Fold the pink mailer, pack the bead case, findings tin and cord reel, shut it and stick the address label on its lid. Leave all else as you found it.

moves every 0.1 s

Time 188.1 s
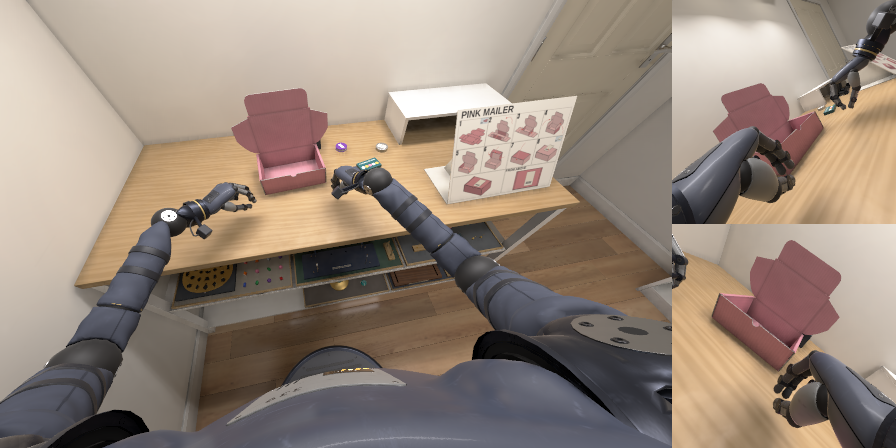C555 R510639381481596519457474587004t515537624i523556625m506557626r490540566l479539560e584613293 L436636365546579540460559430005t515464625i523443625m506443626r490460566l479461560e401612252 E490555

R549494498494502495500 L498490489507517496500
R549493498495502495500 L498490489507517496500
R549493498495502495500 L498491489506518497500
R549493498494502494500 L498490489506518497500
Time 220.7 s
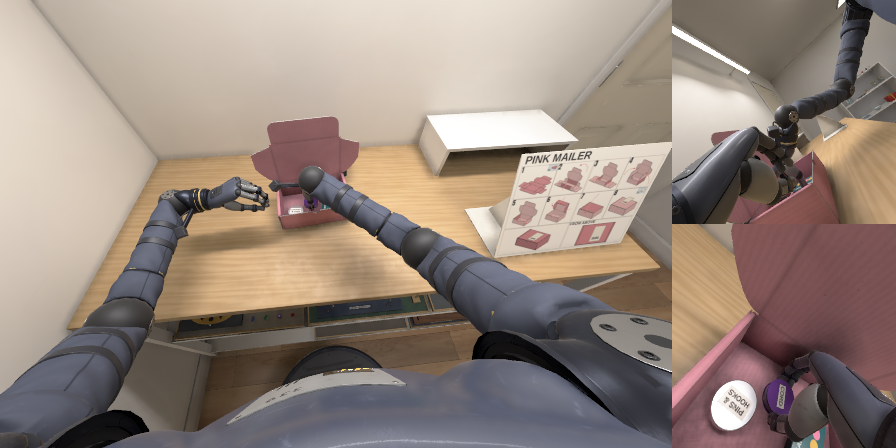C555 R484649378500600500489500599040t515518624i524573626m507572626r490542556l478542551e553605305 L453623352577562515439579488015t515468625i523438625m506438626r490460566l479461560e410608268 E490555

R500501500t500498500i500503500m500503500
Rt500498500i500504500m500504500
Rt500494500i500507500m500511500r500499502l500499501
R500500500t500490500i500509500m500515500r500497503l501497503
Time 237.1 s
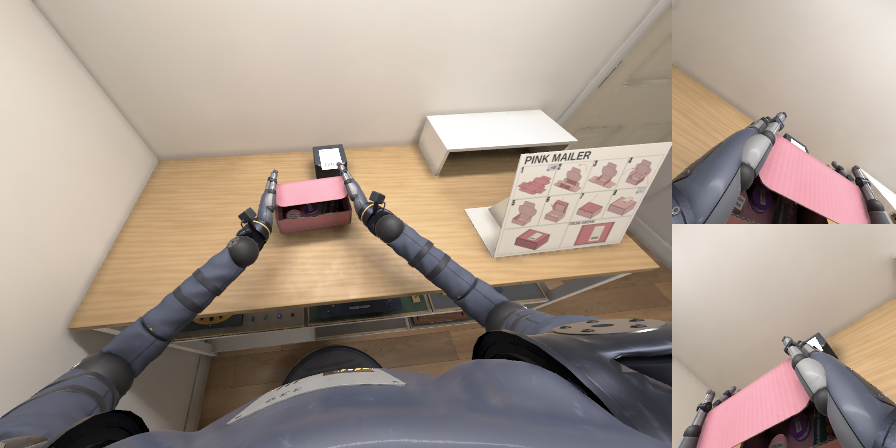C555 R498621362405523523521490597030t559603574i527644597m504653602r483645597l460621587e594621271 L477621358581523554554511416031t560397574i526357597m505347602r483355597l459380588e404616248 E490555

R501517497501497490500t496501501 L499517497497502509500t494498501r499500500
R500517498501498490500t497501501 L499517498497502509500
R500519499501499488500t496501502i500498502r499499501l501503497 L499519499497501511500t494498501i501500500l501501501e492491507
R500522499502501486500t496501501i500498502l501504496 L500522499497499514500r499502502l501496497e495493508
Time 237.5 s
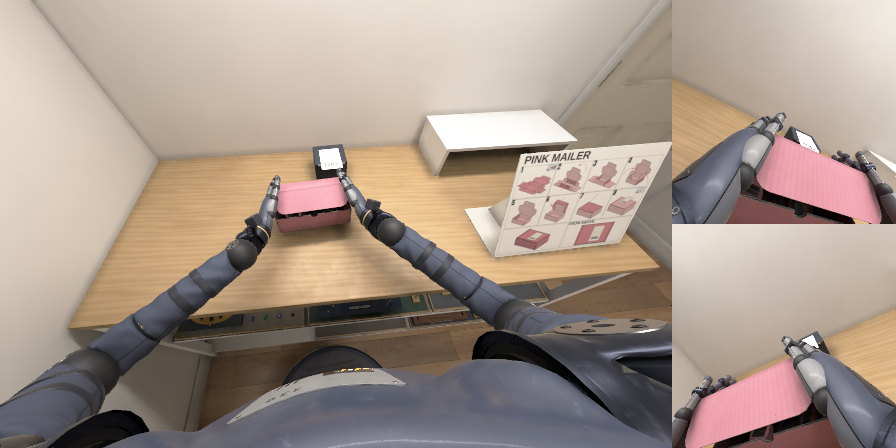C555 R499626360408533522518484597031t558603574i527645595m504653602r483646596l459618590e597619272 L477626356578534552550516415030t558397574i526356596m505347602r483354595l459382590e400612249 E490555

R499518500502501489500t494501501l500504495 L500519499498498511500r499502503e499497506
R499510501t497501501 Lt496499501l499498497e500499504
R505495505t497501501i501499501 L493496504t496499501r500500501l500498497
R514481511i501498501e520480518 L482482506l500498498
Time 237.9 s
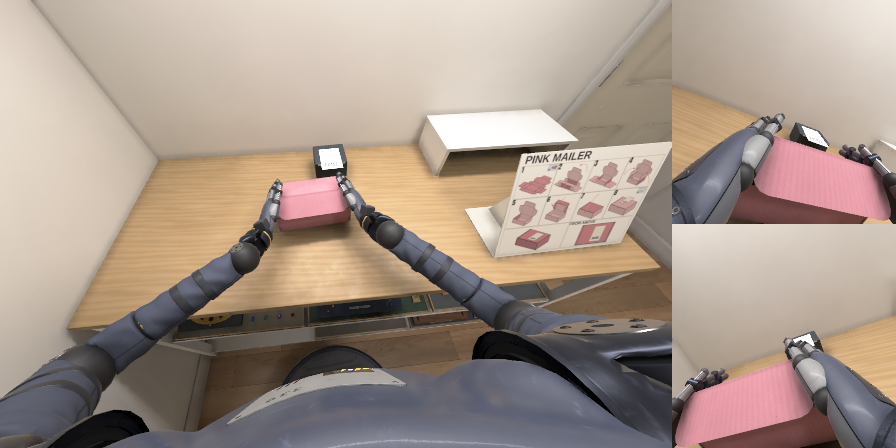C555 R501630360413543524517480597029t554604575i526644596m504653602r482645597l460622585e598619271 L476629355573543553550520416029t555396575i527356596m505347602r482355598l461379588e399611250 E490555

R526475514t499500500i501499501 L470476504t497499500r500500499l500498497
R534477512t501500499 L464477499t501500499l499498497
R526485506i500501500 L473484497t501500499
R511493502t502500499 L489493498t502501499r500501500
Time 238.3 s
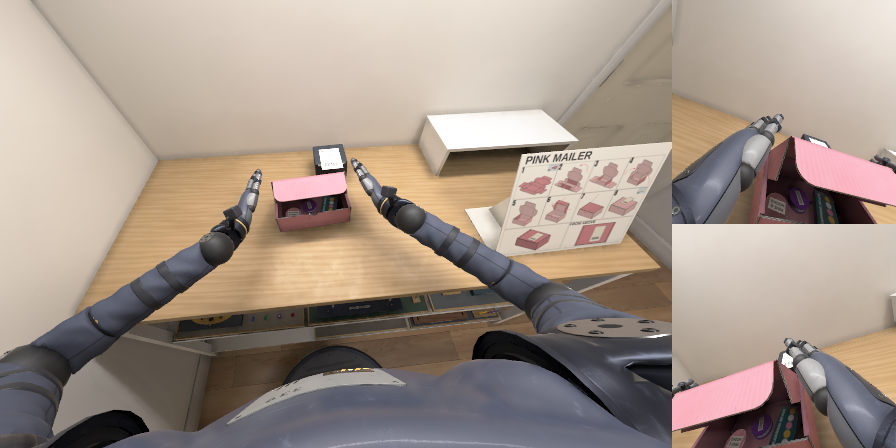C555 R512621364413544524517480597029t554604574i527643597m504653602r482645597l460623585e610608276 L463621355573544553550520416029t553395575i527357597m505347602r482358601l460377585e389601248 E490555

L498499500t502501500r500501500
Lr500497496l500500501
hold
hold
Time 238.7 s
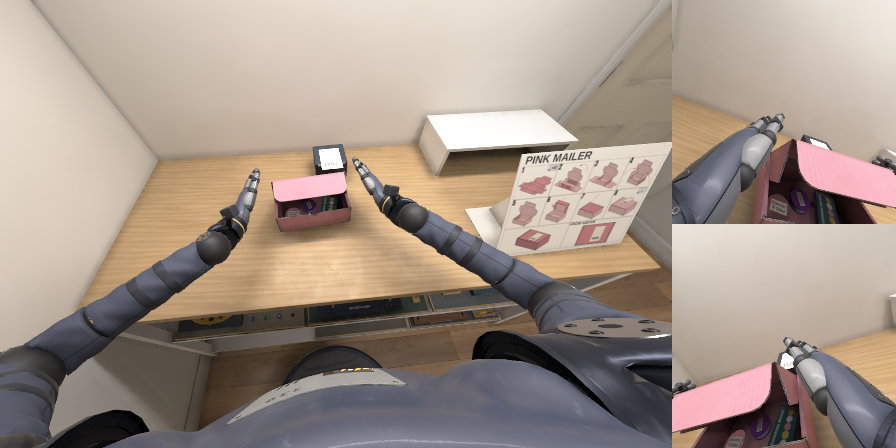C555 R512621364413544524516480597029t555604574i527643597m504653602r482645597l460623585e610608276 L463620355573544553549520415030t555396574i527357597m505347602r483359603l460377585e389601248 E490555

hold
R501500500 Ll500500499
hold
L500500499l500500499
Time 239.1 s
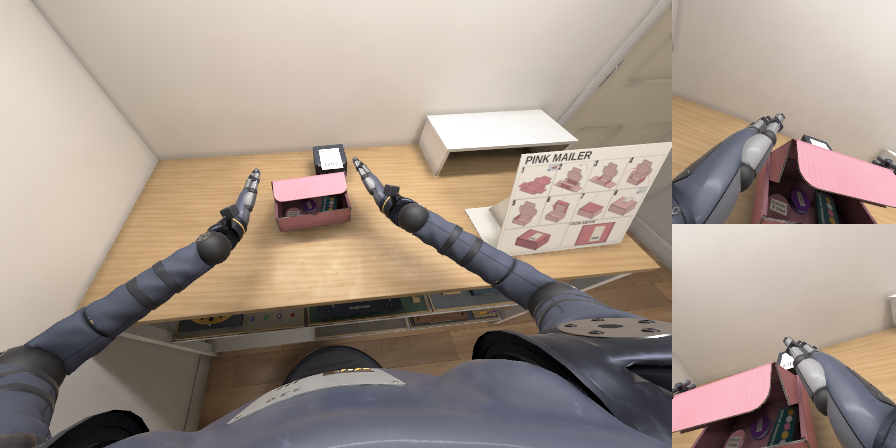C555 R512621364413544524516480597029t555604574i527643597m504653602r482645597l460623585e610608276 L463620355573544553550520415030t556396574i527357597m505347602r483358602l460377585e389601248 E490555

hold
Ll500500501
R501495500500500499500 L498500500501502501500
R504479502500499496500 L495501500505506504500
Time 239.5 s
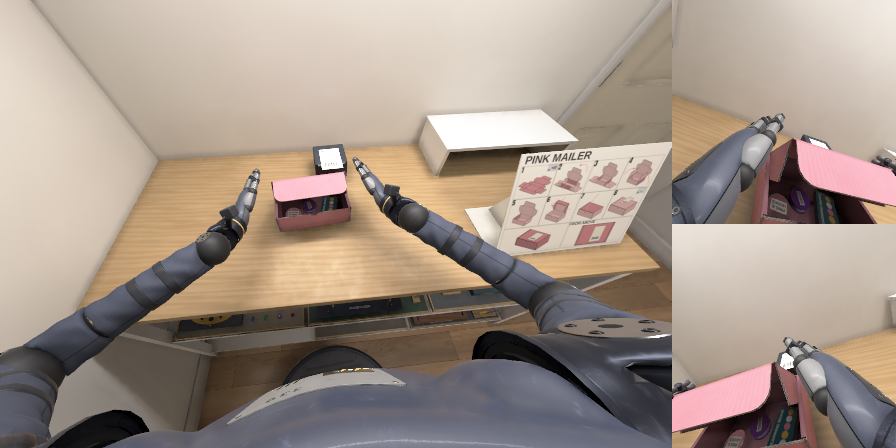C555 R513620364413544524516480597029t555604574i527643597m504653602r482645597l460623585e611607277 L462620355573544552549521415030t556396574i527357597m505347602r483358602l460377585e388601248 E490555

R506468503499499492500 L492501499510510506500l501500500
R505471502499498487500 L490502497511512507500l500499498
R503480501498497484500 L490502496511513507500l500499498
R502485502498497483500 L490502497511512506500l500501500
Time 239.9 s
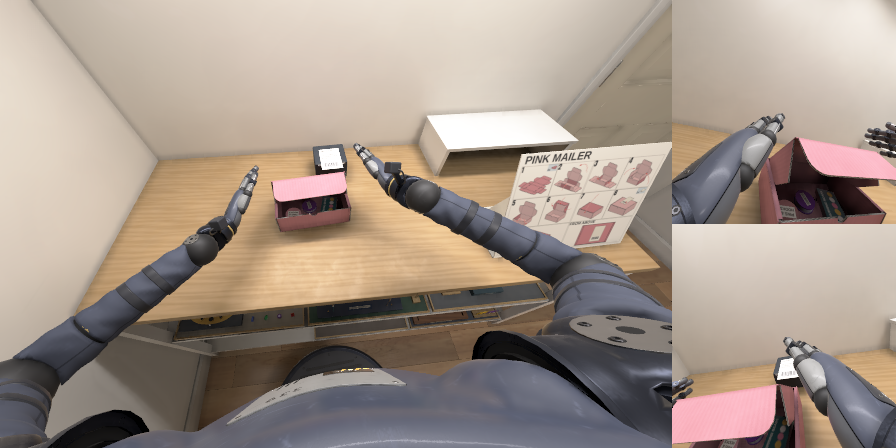C555 R515609365422559521510479597029t555604574i527643597m504653602r482645597l460623585e616594286 L459621354577544546531538413030t555396574i527357597m505347602r483358602l460376584e388602243 E490555

R501488503498497482500e502471523 L491502498511512506500l500501501
R501489502498497482500e498475522 L491502498511512507500
R500489502499497483500e495480520 L491502498511512507500
R499490502499497483500 L490502498511512507500
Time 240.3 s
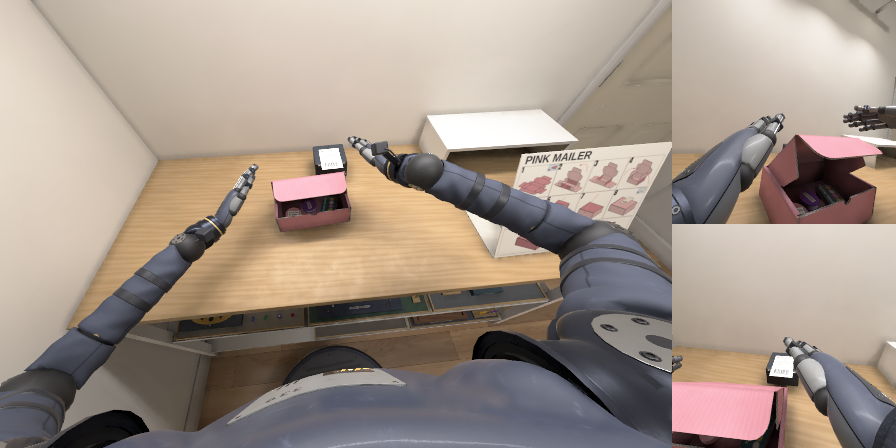C555 R516605366437576517502480598029t555604574i527643597m504653602r482645597l460623585e616583295 L455622353580545540513553416030t555396574i527357597m505347602r483358602l460377585e392608240 E490555

R499490502498497483500 L490501498511512506500e511510502
R500491502498497482500 L490502497511512506500
R499491502498497482500 L492502497511512507500
R499490502498498483500 L491501498512512507500
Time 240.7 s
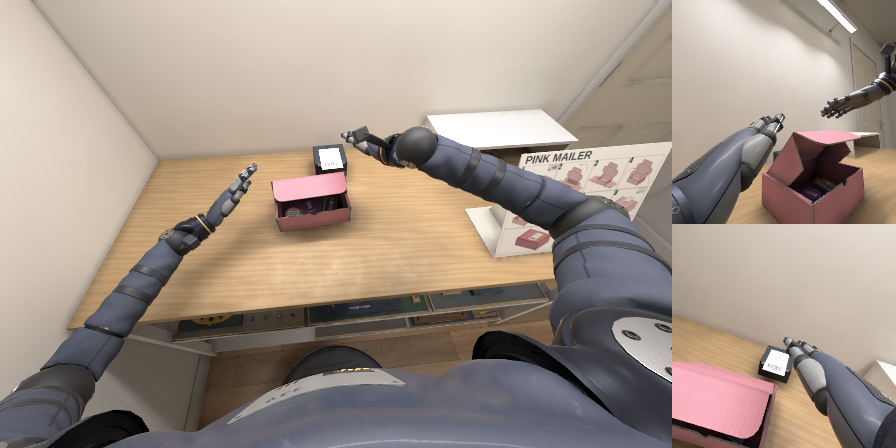C555 R517601367461591512492484598029t555604574i527643597m504653602r482645597l460623585e611577304 L451623351582547533490568427030t555396574i527357597m505347602r483358602l460377585e395610242 E490555

R499491501499497483500 L491501498511513507500
R499491502499497483500 L491501498511513507500
R499492502498497482500 L491501498511512507500
R499492502498498482500 L491501498511512507500
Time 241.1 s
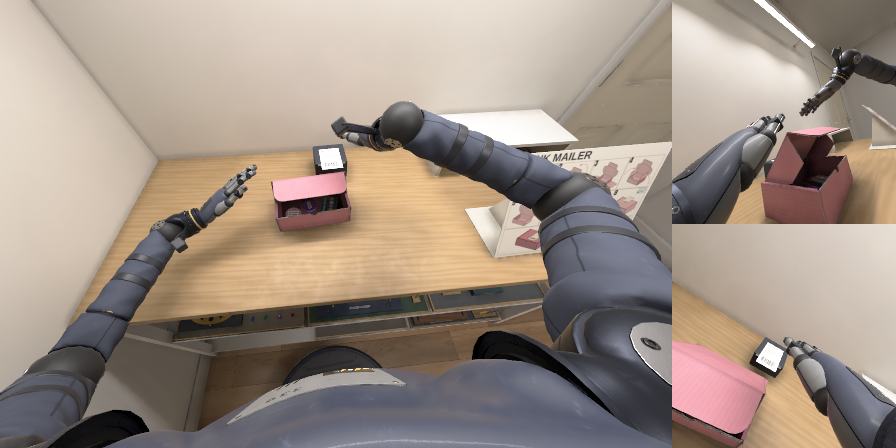C555 R517598367481598509485488598029t555604574i527643597m504653602r482645597l460623585e603571311 L448623350582551527472576441030t555396574i527357597m505347602r483358602l460377585e397609249 E490555

R499493501499498485500 L491501498511512507500
R499495501499498492500 L491501497511512507500
R500498500500499497500 L492501497510513507500
L492501498510513507500
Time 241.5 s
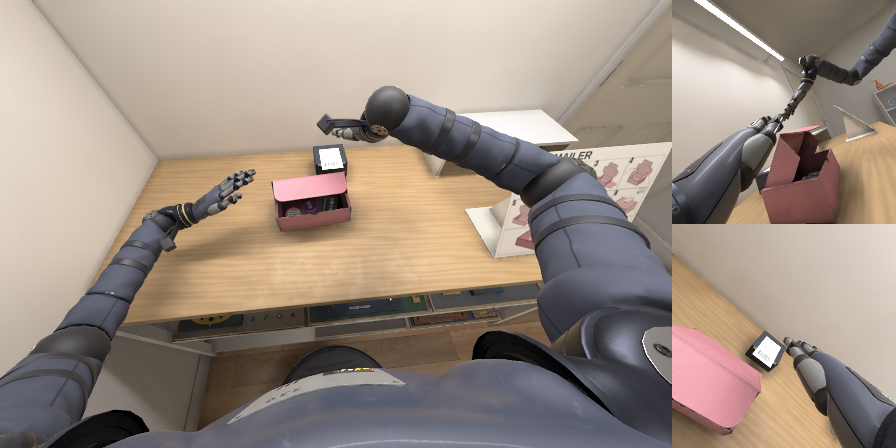C555 R518596368499600507481493598029t555604574i527643597m504653602r482645597l460623585e598568315 L443624349581556520453581464030t555396574i527357597m505347602r483358601l460377585e398606257 E490555

L492501498511512507500
L491501498511512507500
L492501498509511506500
L496500498505506504500
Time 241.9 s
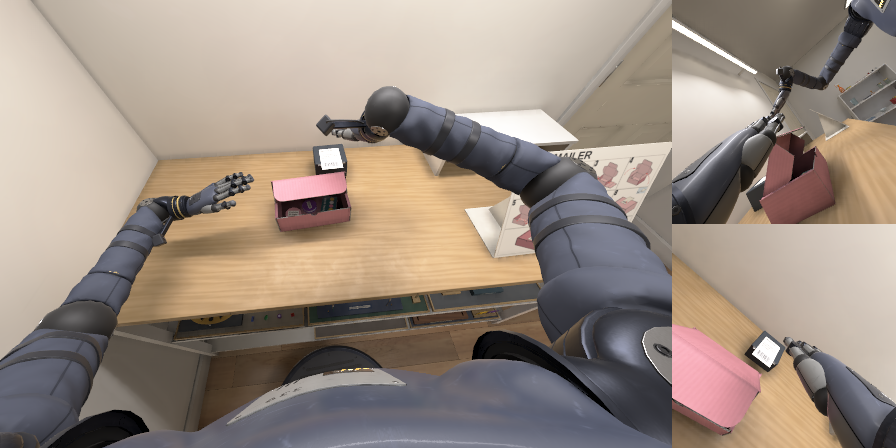C555 R518596368499600507481493598029t555604574i527643597m504653602r482645597l460623585e598568315 L439625348578561515441579486030t555396574i527357597m505347602r483358601l460377585e399601265 E490555

L499500499
hold
L500500500500500500500
Rt501499500
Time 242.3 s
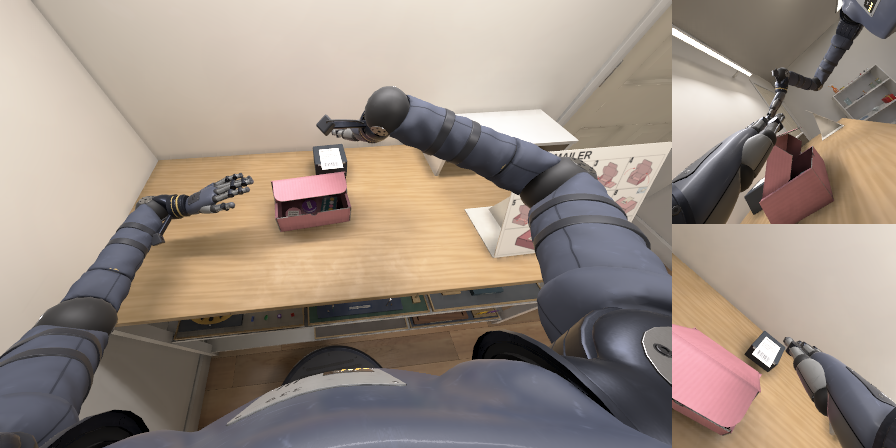C555 R518596368499600507481493598029t555604574i527643597m504653602r482645597l460623585e598568315 L439625348577561515440579488030t555396574i527357597m505347602r483358601l460377585e399601266 E490555

Rt512490506i499494507m500496504r501497504l500500501
Rt523464522i498482517m501485513r502469520l501491508
Rt513435540i498472522m502470519r505419514l508449519
Rt477413545i498472519m502467517r507402476l517421496
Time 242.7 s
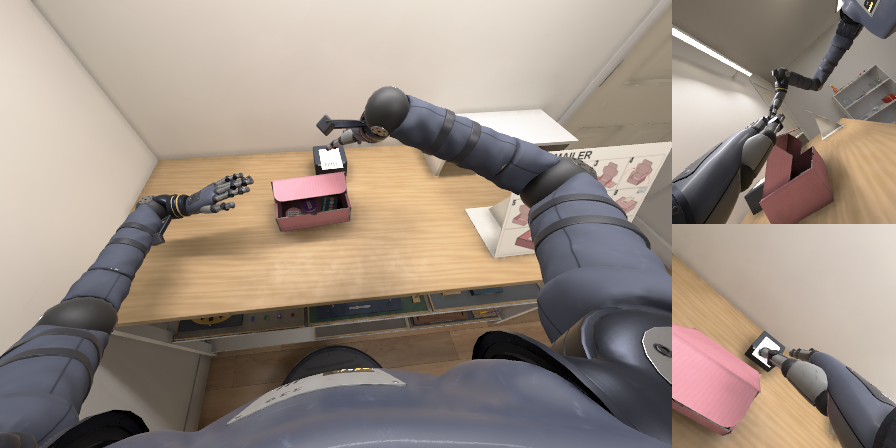C555 R518596368499600507481493598051t577561602i525622616m506632618r485589620l463593602e598568315 L439625348577561515440579488030t555396574i527357597m505347602r483358601l460377585e399600266 E490555

Rt446416531m501468511r506428452l516430468
Ri499488506r503472456l518466457
Rt466472500r501496482l508495475
Rt485488497m500497501r500499493
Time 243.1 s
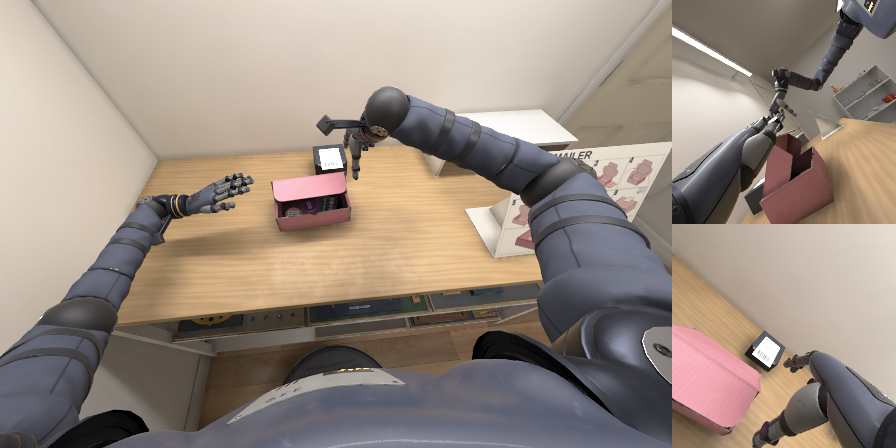C555 R518596368499600507481493598096t521492625i524606624m506607625r490540570l479539561e598568315 L439625348577561515440579488030t555396574i527357597m505347602r483358601l460377585e399600266 E490555

Rt492494498r500501496l501500497 Lt501500500i500501501
Rt496497499l500500498 Lt514512507i499506508m500503504r500501500
Rl500500499 Lt523538524i498519517m501516513r501531518l501512511
Lt509568541i497528522m501529520r504579511l508550519
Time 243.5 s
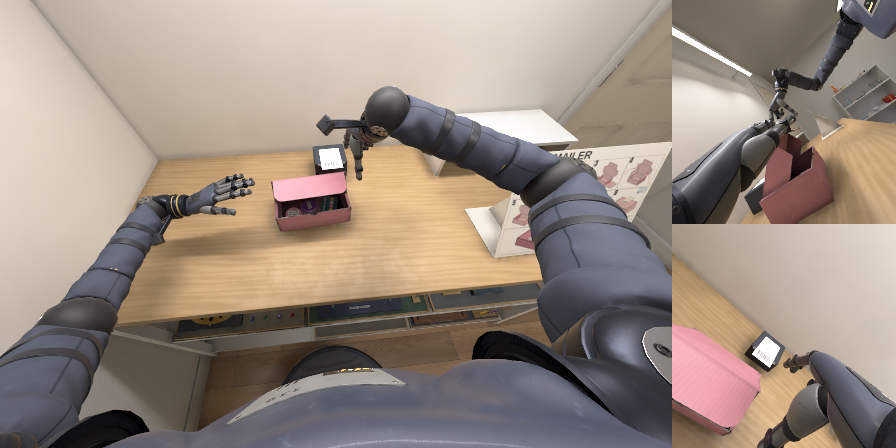C555 R518596368499600507481493598096t515488623i524606624m506607625r490540566l479539559e598568315 L439625348577561515440579488035t568407581i526363604m505351607r483364607l460379587e399600266 E490555

Lt472589544i498527518m502540518r507597473l516579495
Lt441584528i499517510m501529511r506569446l516569466
Lt448553510i499512506m501519504l516534459
Lt469527498m500507501l508505477
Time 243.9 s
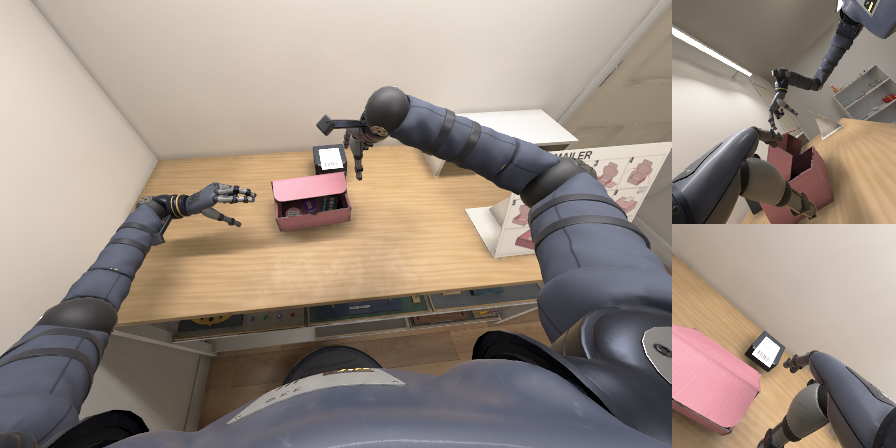C555 R518596368499600507481493598096t515488623i524606624m506607625r490540566l479539560e598568315 L439625348577561515440579488096t522506625i524391623m506392625r490460568l478461566e399601266 E490555

Lr500499496l500501492
R498500499t500506501i500491501m500494500 L501500500t495495500i500511502m500507500r500500499l501500496
R491501498t500512501i500485501m500488500 L504501501t498485501i500512501m500512500
R484501498i500486501m500488500e486498507 L508503501t498485501i500513500m500512500
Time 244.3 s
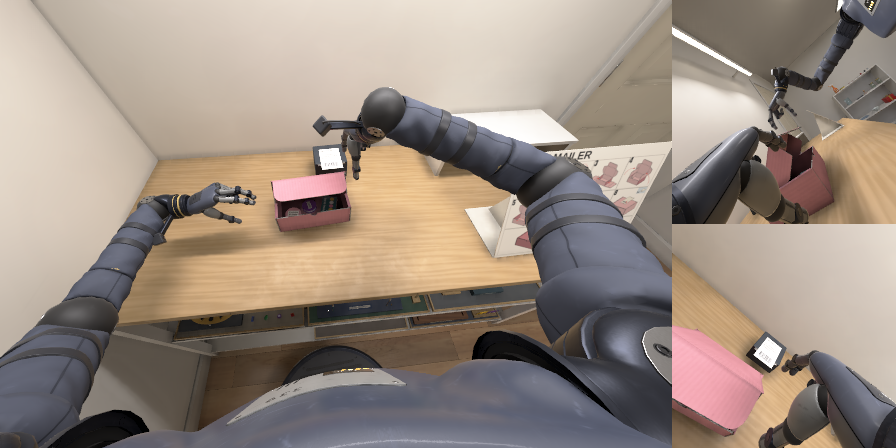C555 R515596367499600507481493598085t515496624i524594625m506599625r490540566l479539560e597568316 L440625348577562515440579488083t515501625i524405626m506402625r490460566l479461560e399601266 E490555

R480501498t500513500i500488500m500488500e484498508 L509503501t500488500i500510500m500512500
R480501498t500511500i500495500m500488500 L508503502t500489500i500512500m500512500
R481501497t500507500i500496500m500495500 L508503502t500486500i500512500m500512500
R482500497t500505500i500497500m500495500 L509503502t500487500i500511500m500512500
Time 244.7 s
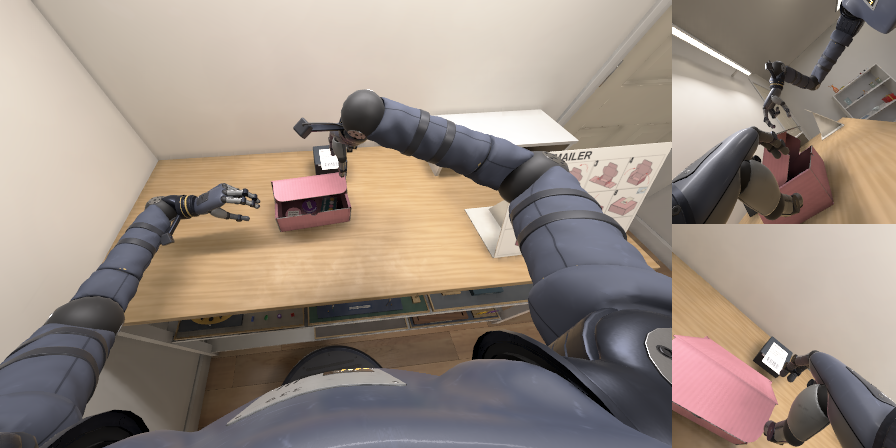C555 R507597366499600507481493598064t515507624i524586625m506587625r490540566l479539560e590568319 L444627349577562515440579488054t515486625i524419625m506416625r490460566l479461560e401602267 E490555

R481501497t500505500m500499500r500500499 L509503501t500489500i500512500m500512500
R481501497t500501500i500499500m500499500 L509502501t500491500i500512500m500512500
R481502497m500498500 L508502501t500491500i500511500m500512500
R481503498t500499500 L508502502t500497500i500506500m500505500
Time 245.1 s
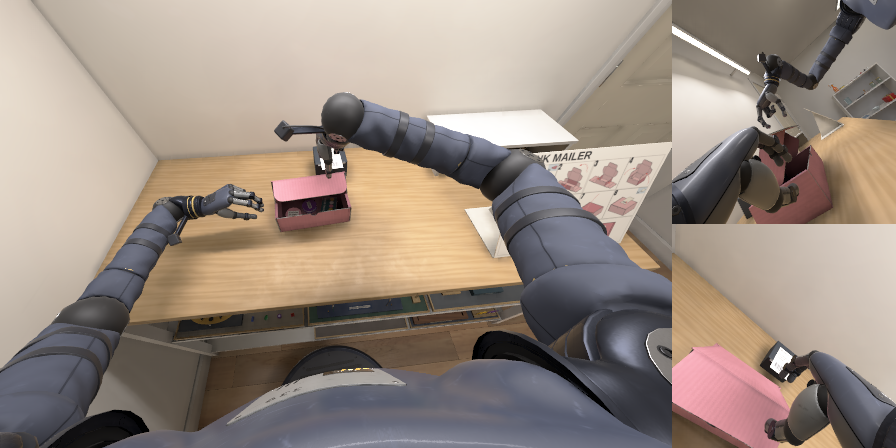C555 R498597365499600507481493598060t515509624i524585626m506585625r490540566l479539560e582569321 L448628349577562515440579488028t515475625i524432626m506431625r490460566l479461560e402603267 E490555

R482505499 L509503502t500496500i500504500m500505500
R483507499 L511507502t500495499i500503499m500502499r500500499l500500499
R485510499 L518521503t500499500i500501500m500501500r500499500
R487510500 L522530504t500495498i500503499m500502499
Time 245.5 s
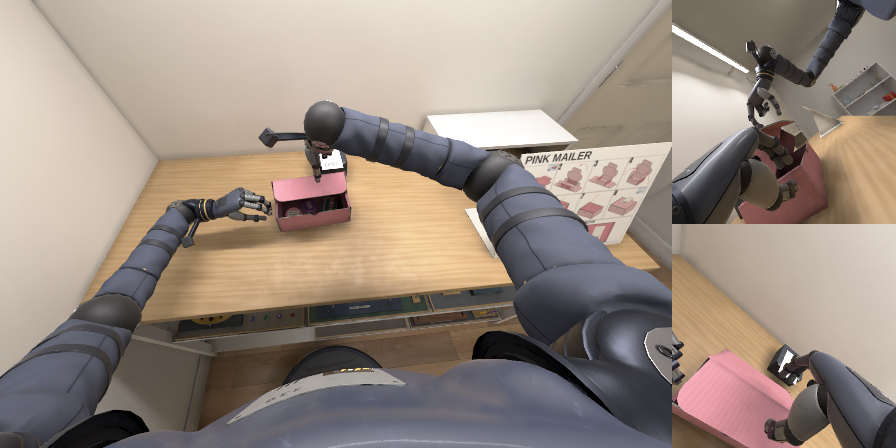C555 R491601365499600507481493598060t515509624i524585626m506584625r490540566l479539560e576571323 L454634351578561515440579488022t515471624i524435625m506433625r490460566l479461559e406604269 E490555

R493506501e495500501 L515520503t500501500i500499500m500500501
R498502500 L505506501i500499500m500501500
Lm500503500
Lm500504500
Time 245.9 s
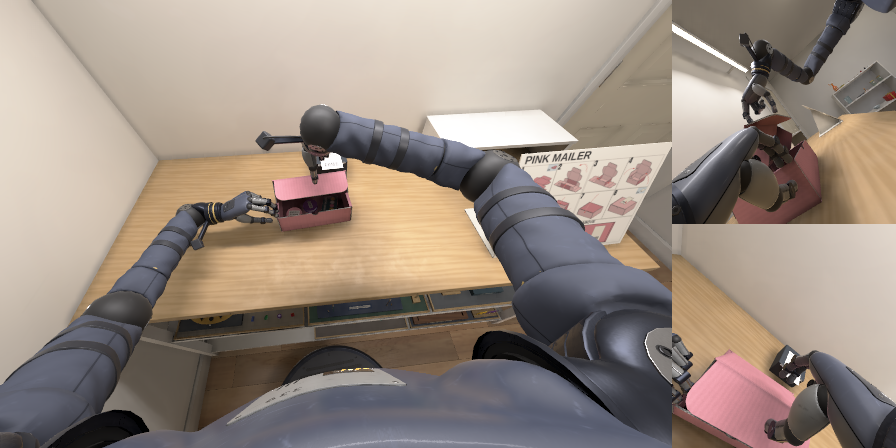C555 R490602365499600507481493598060t515509624i524585626m506584625r490540566l479539560e574571323 L456637351578561515440579489024t515472624i524433625m506431626r490459566l479461559e409606271 E490555

R501503501 Li500502500m500505499
R501512502 Lm500506499
R502520501 Li500503500
R502522497 Lm500507499
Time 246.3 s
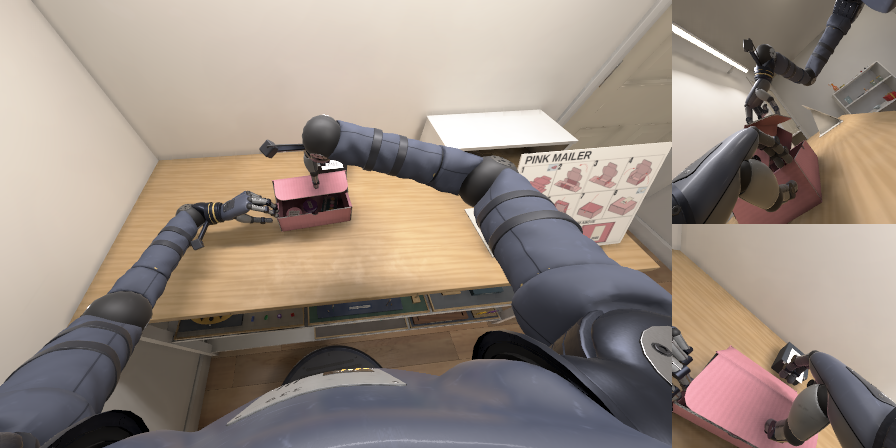C555 R490606365499600507481493598060t515509624i524585626m506584625r490540566l479539560e575573322 L456636351578561515441580489024t515472624i524434626m506432626r490459566l479461559e409606271 E490555

R502522494
R502522492501500501500 Lm500507498
R502522494504500501500 Lm500508498
R501522499509500501500i500499500
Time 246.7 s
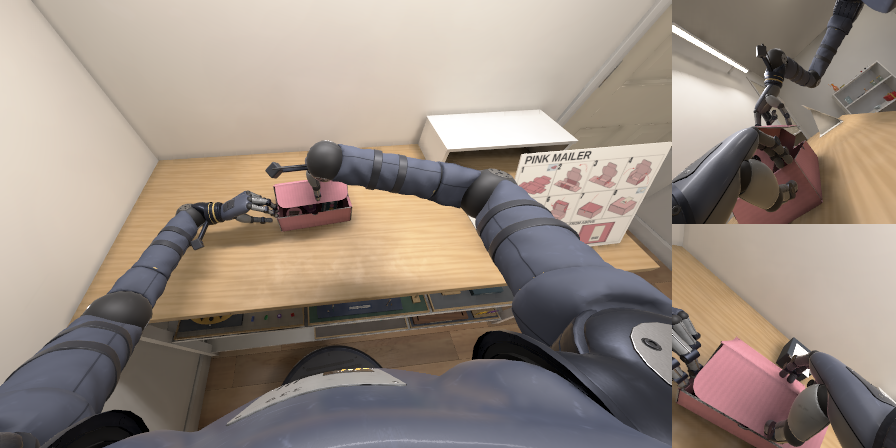C555 R491616363498599512481488597062t515508624i524585625m506585625r490540566l479539560e577578320 L456636352578560516441580489023t515472624i524435626m507433626r490459566l479461559e409606271 E490555

R499522505510500502500e505510495 Li499502499
R498520512504500501500
R498516515499500500500t500502500 Lm500508497
R498510511t500507500i500498500m500498500
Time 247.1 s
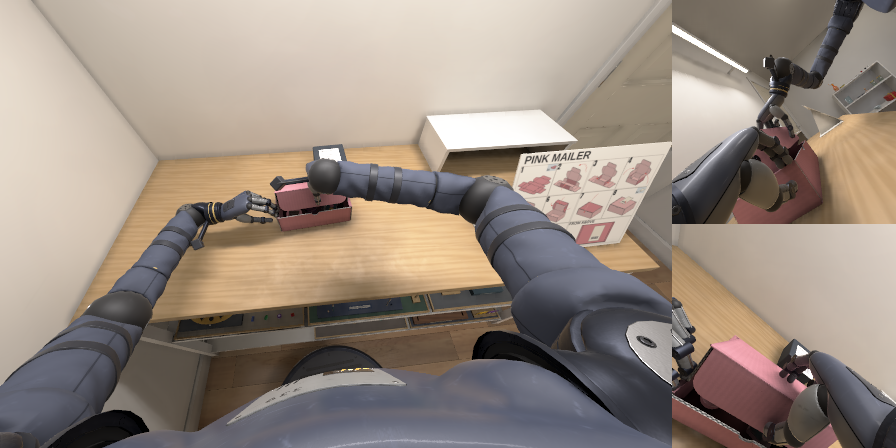C555 R490623367497598517481482597064t515505624i524585625m506585625r490540566l479539560e577582319 L456636352578560516441580489023t515472624i523435625m507433626r490459566l479461559e409606271 E490555

Rt500511500i500497500m500496500r500500498l500500498 Lm499509497
Rr500500497
Rl501500497 Li500501500
Rt501507500i500497500r500500497
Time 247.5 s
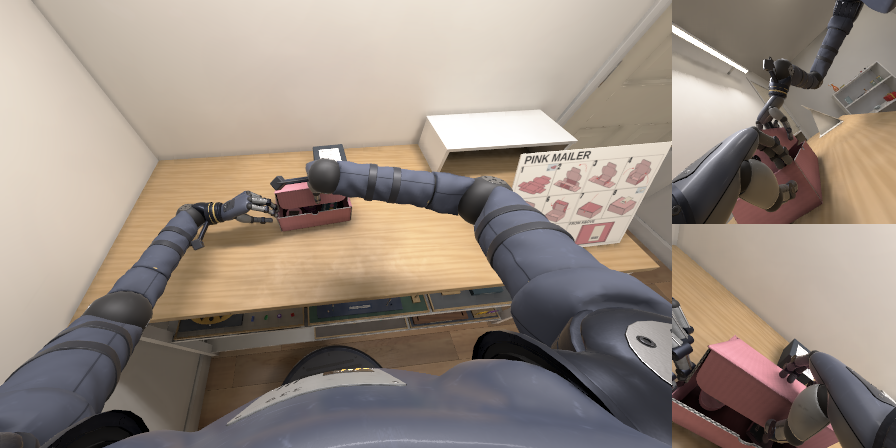C555 R490623367496598518481482596060t515509624i524584625m506585625r490540563l479539557e576582319 L456636352578560516441580489023t515472624i523435625m506433626r490459566l479461559e409606271 E490555

Rl501501498 Li501501500m500509497
Rr500500497l500500498
Rt500504500i500499500m500498500r500501498l500501498 L493499499i501501500m500510497
Rt500502500 L479484498
R501506500502500500500m500499500r500501500 L464472498
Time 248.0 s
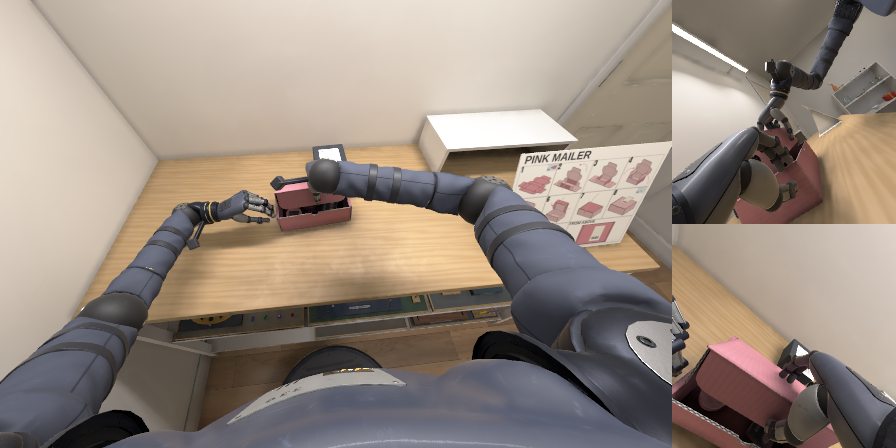C555 R490623367496598518481482596060t515509624i524584625m506584625r490541560l479540555e576582319 L454635351578561515440579488020t515472624i524436625m506439624r490459566l479461559e406605269 E490555

R502512497508500501500t500502500i500501500r500500501l500500501 L456468499i499499500m500496501
R503517495513500502500r500500502l500499502 L463477499m500492502
R503520494515500503500r500500502 L481489500
R503517493512500503500t500505500i500498500m500498500 L496498500
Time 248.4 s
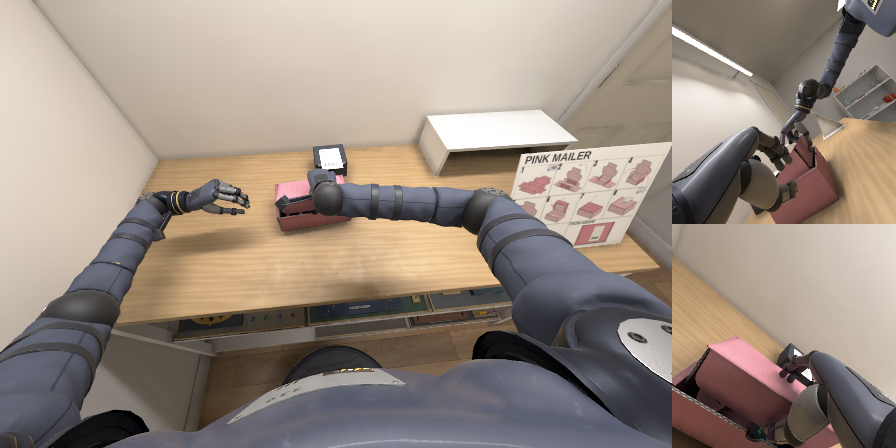C555 R491628366493594534481465592062t515507624i524585625m506585625r490541562l478540556e579588316 L438624350577561515440579488022t515472624i523435625m506436625r490459566l479461559e400599269 E490555

R503508491t500508500i500496500m500496500r500500499l501500499
R503502489501500500500r500501498l501501498
R503500487t500504500r500500497
R503500488497500499500t500503500i499497500m500495499r500501498l500501498e502497501
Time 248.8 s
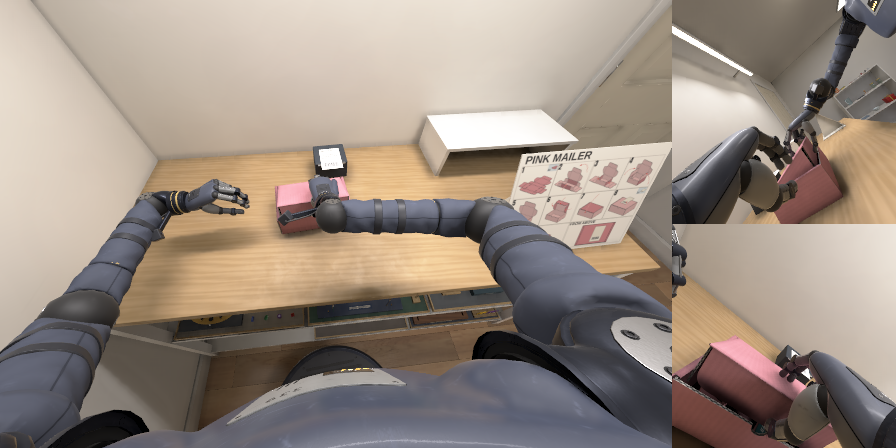C555 R492629361492591540482460590060t515510624i524585625m506586625r490541560l479540555e581590313 L438624350577561515440579488022t515472624i523435625m506435625r490459566l479461559e400599269 E490555

R502501492490500498500t500502500m500497500
R501503496485500497500t500501500i500498500l500500501
R500504497483500496500r500500501
R501505496483500496500t500503500m500495500
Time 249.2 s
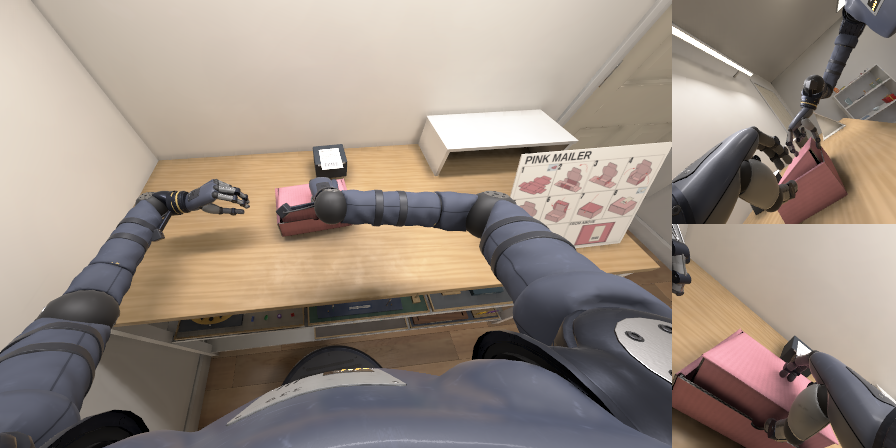C555 R492629358495597523481476595063t515509624i524585625m506588626r490542559l479540554e581587315 L439624350577561515440579488022t515472624i523435625m506435625r490459566l479461559e400599269 E490555

R501505496483500497500t500506500i500497500
R501505496483500497500t500508500i499496500m500493499r499500499l500500499
R501504496484500497500r499501498l500501498
R500503496487500497500t500495500i500502500m500499500r500499506l500499505e494493505
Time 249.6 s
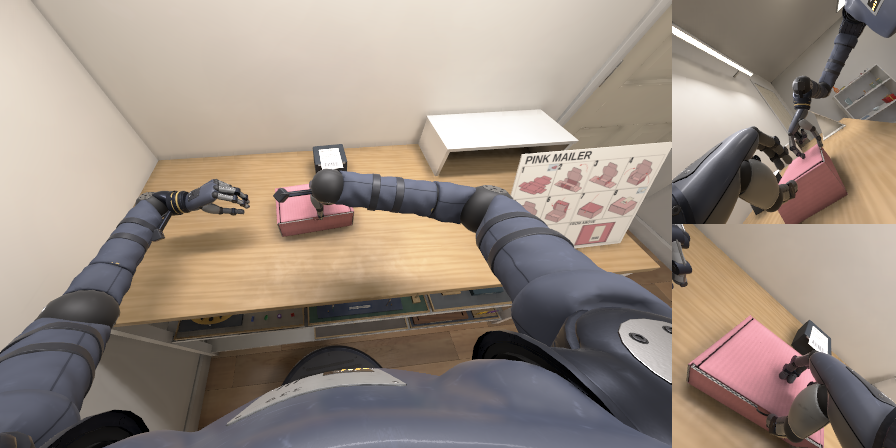C555 R493631356499600502480498598052t515515624i524582625m506584625r490542560l478540554e578585317 L439624350577561515440579488022t515472624i523435625m506435625r490459566l479461559e400599269 E490555

Ri500503500
R501499499497500499500
R501498500499500500500i501501500
hold
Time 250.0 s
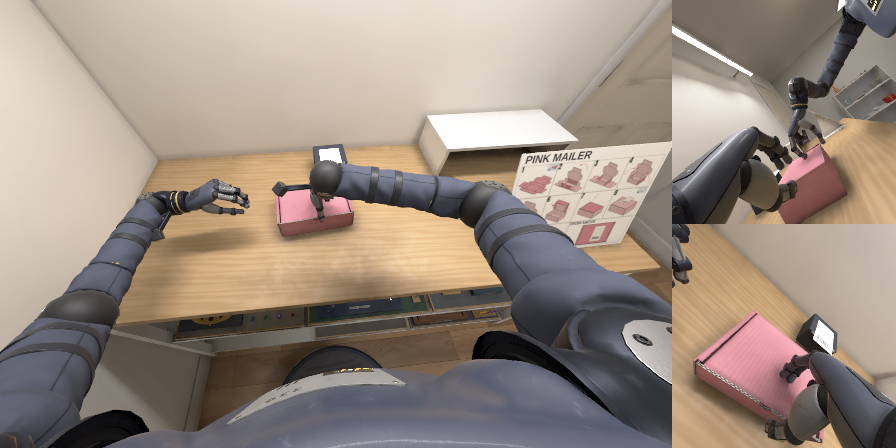C555 R493631354502600493480507598060t515510624i523585625m506584625r490541566l478539560e577584318 L439624350577561515440579488022t515472624i523435625m506435625r490459566l479461559e400599269 E490555

hold
R511488497
R521476495 L501500500
R525471495
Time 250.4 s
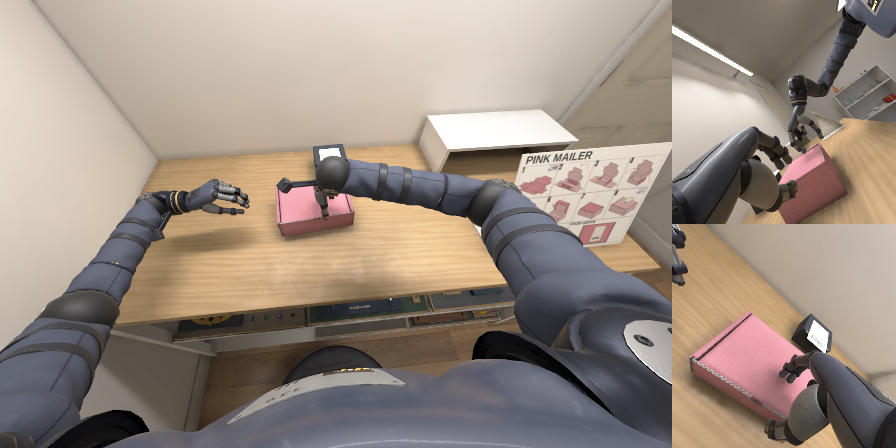C555 R498626353501600493480507598060t515509624i524585625m506584625r490541566l478539560e582582317 L439624350577561515440579488022t515472624i523435625m506435625r490459566l479461559e400599268 E490555

R526472495
R530474494
R531478493
R521488495
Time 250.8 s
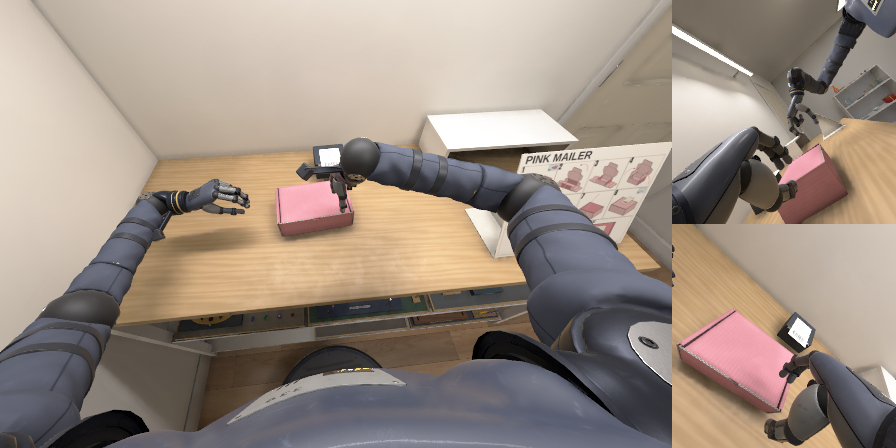C555 R510615351501600493480507598060t515509624i524585625m506584625r490541566l478539560e594577315 L439624350577561515440579488022t515472624i523435625m506435625r490459566l479461559e400599269 E490555

R507496498
hold
hold
hold
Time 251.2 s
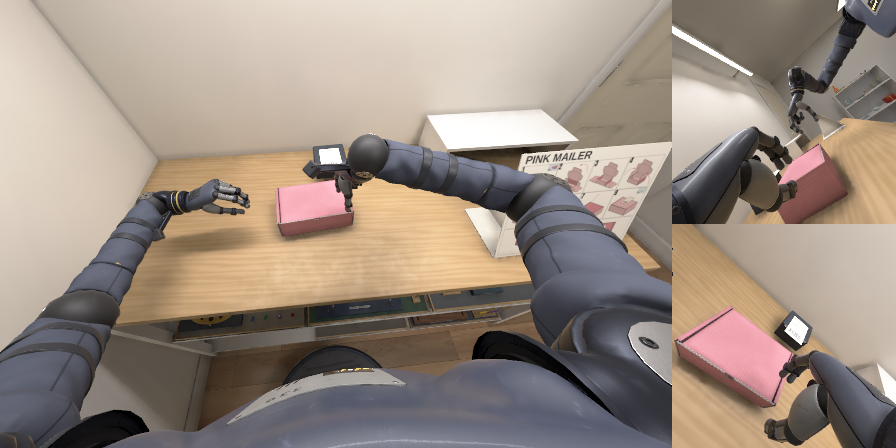C555 R512614350501600493480507598060t515509624i524585625m506584625r490541566l478539560e595576314 L439624350577561515440579488022t515472624i523435625m506435625r490459566l479461559e400599268 E490555

hold
L501499500
hold
hold
R500500500
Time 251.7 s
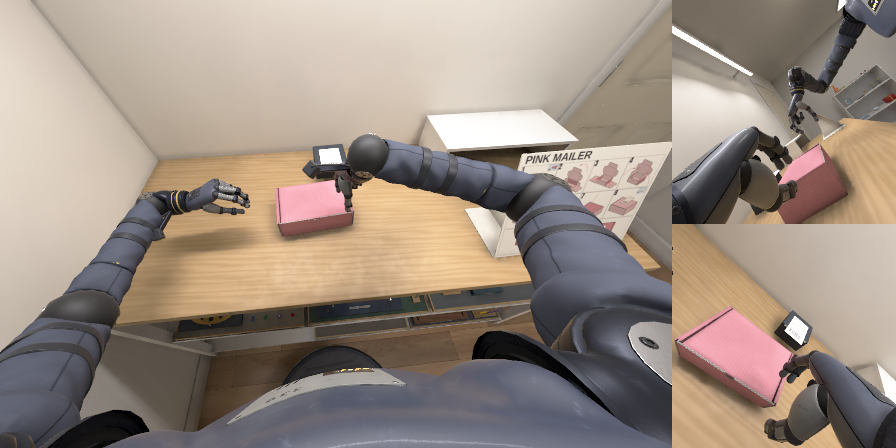C555 R512614350501600493480507598060t515509624i524585625m506584625r490541566l478539560e595576314 L439624350577561515440579488022t515472624i523435625m506435625r490459566l479461559e400599269 E490555

hold
hold
R509508514501502504500t500509500i500491500m500492500e511500494
R517516527502504508500t500512500i500488500m500488500
R521519532502505509500t500512500i499488500m500488500
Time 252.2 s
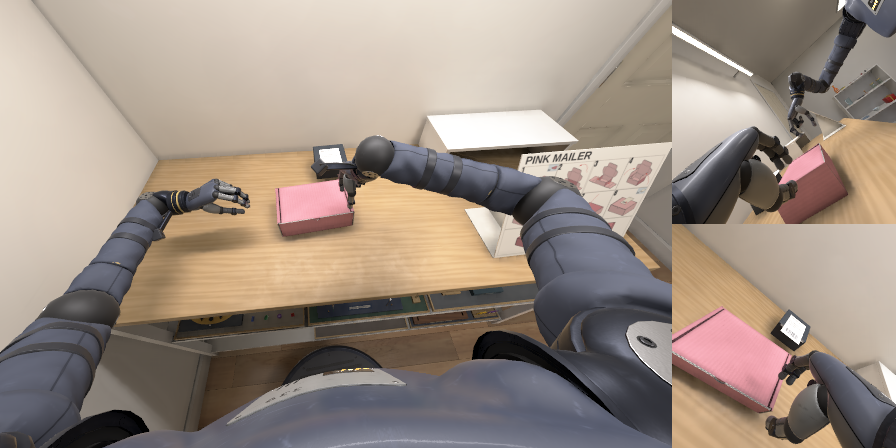C555 R514616354498600494482505598053t515513625i524581625m506581625r490541566l478539560e599577312 L439624350577561515440579488022t515472624i523435625m506435625r490459566l479461559e400599269 E490555

R521519532502505510500t500511500i499489500m500489500
R519520532502505510500t500503500i500495500m500495500
R517522529502504509500t500503500i500496500m500496500
R512528523501503506500
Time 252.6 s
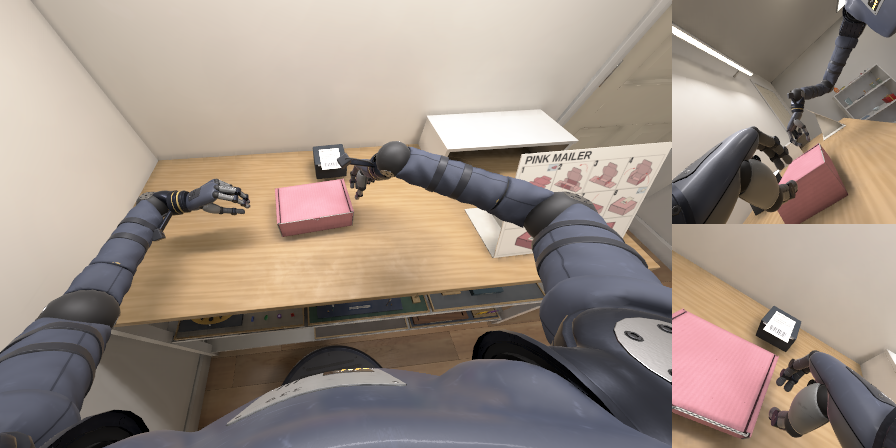C555 R522626370482598497489501599030t515524625i524569625m506568625r490541566l478539560e605581307 L439624350577561515440579488022t515472624i523435625m506435625r490459566l479461559e400599269 E490555

R505535515t500510498i499495499m500495499r500500498l501500498
R494536508501501501500t500503499i500498499m500498499r500499500l501500500
R486531504t500510498i500495499m500495499r500500498l500500498e485513503
R480518499t500497501i501502501m500502501r500500501l500500501
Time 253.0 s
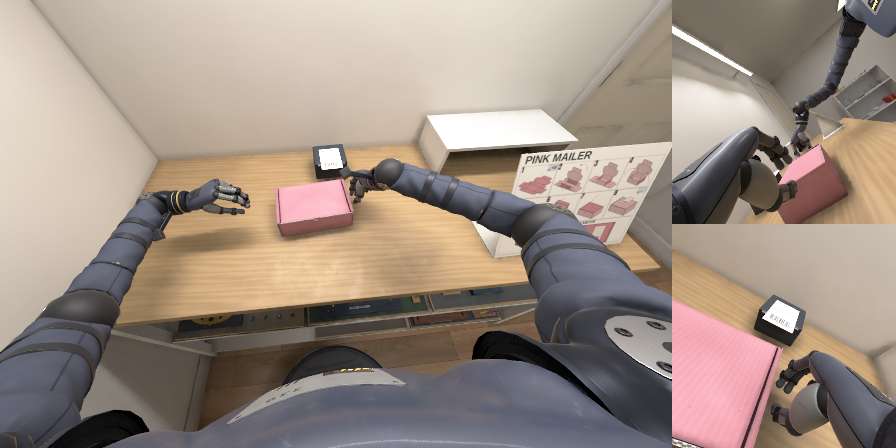C555 R520641374479598498491500600020t515530623i523565624m506565624r490540565l479539559e601587306 L439624350577562515440579488022t515472624i523435625m506435625r490459566l479461559e400599269 E490555

R479505497
R479500495
R479500495i500502500
R479500495
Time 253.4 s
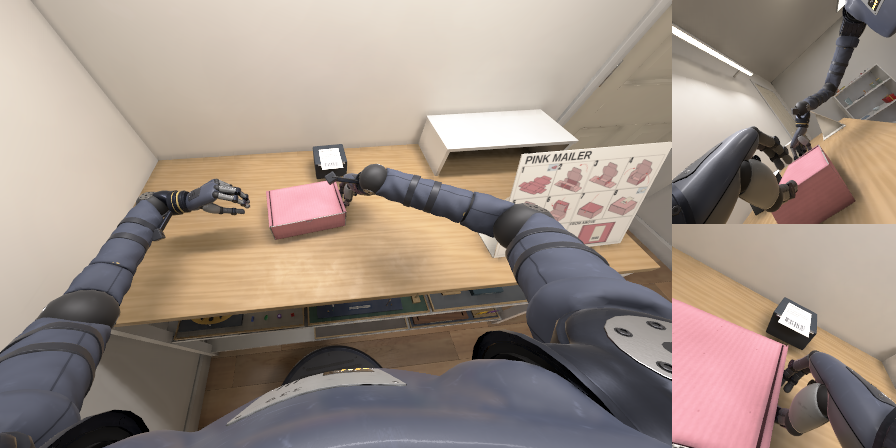C555 R513642373479598498491500600024t515527624i524567626m506567625r490540566l479539560e594589308 L439624350577562515440579488022t515472624i523435625m506435625r490459566l479461559e400599269 E490555

R478500496
R478500495
R480500496t500499500
R488500497
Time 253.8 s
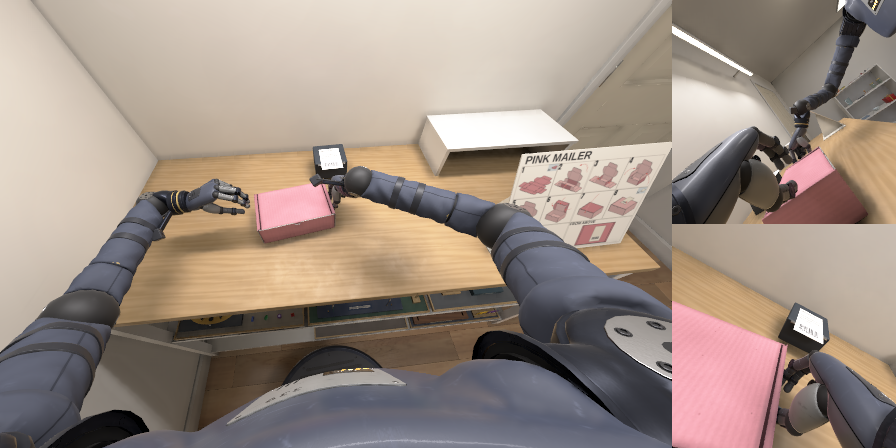C555 R502642371479598498491500600025t515527624i524568625m506567625r490541566l479539560e588591310 L439624350577562515440579488022t515472624i523435625m506435625r490459566l479461559e400599269 E490555

hold
hold
hold
R509488504505500500500e510493500
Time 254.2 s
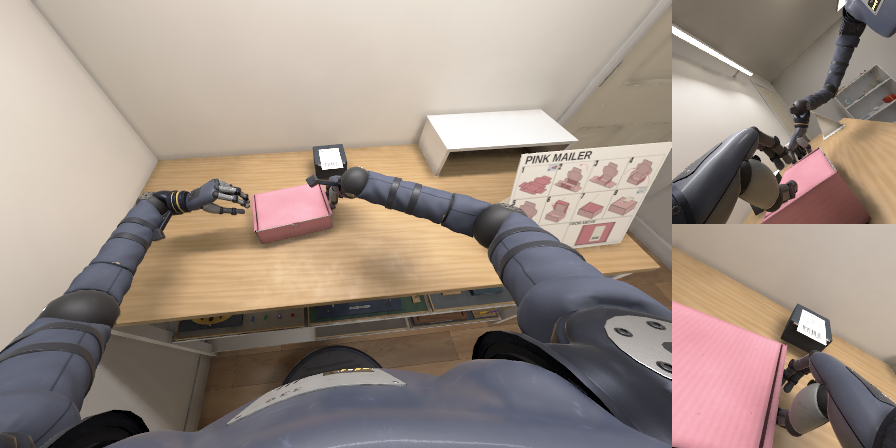C555 R501642370479598498491500600026t515527624i524568625m506567625r490541566l479539560e587592310 L439624350577562515440579488022t515472624i523435625m506435625r490459566l479461559e400599269 E490555

R518476509511500499500
R515471509515501499500
R507473506517501499500
R501477505518501498500
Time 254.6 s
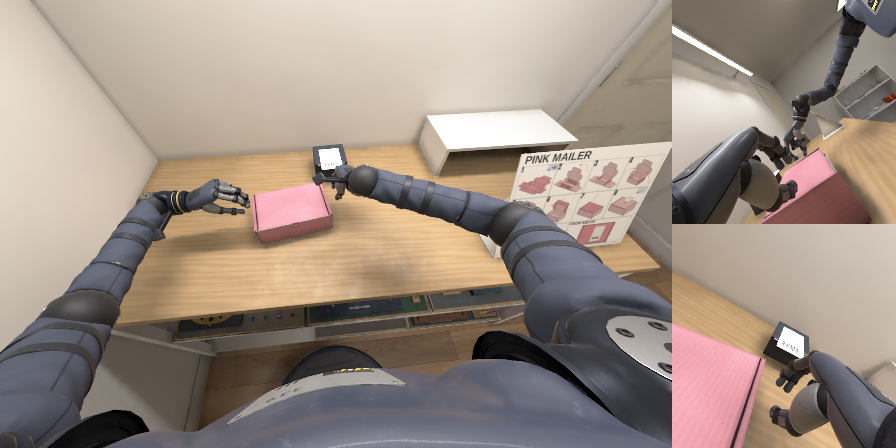C555 R507631375480596518491480598026t515526624i524568625m506567625r490541566l479539560e593589309 L439624350577562515440579488022t515472624i523435625m506435625r490459566l479461559e399599269 E490555

R500483506518501498500
R500489506518501498500
R500492505518501498500e500507496
R499495505518500499500
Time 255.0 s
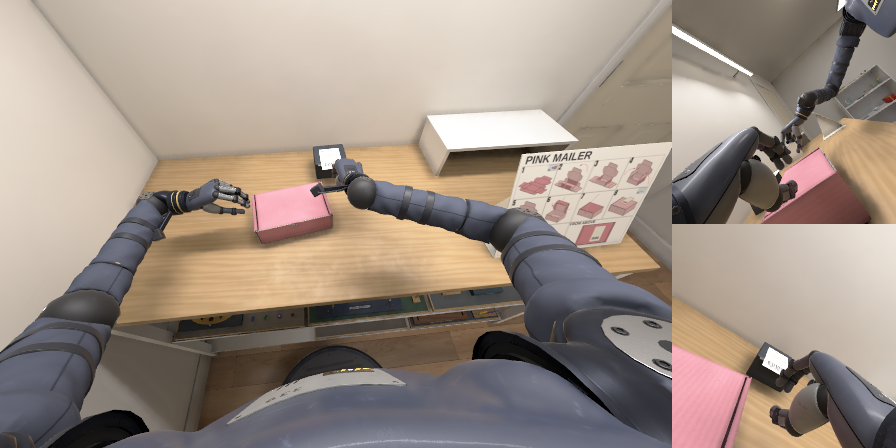C555 R507625378484588544492455589026t515526624i524568625m506567626r490541566l479539560e594592307 L439624350577561515440579488022t515472624i523435625m506435625r490459566l479461559e400599269 E490555

R499496506518500499500
R499499506518501498500
R498500508518501499500
R498504510518501499500
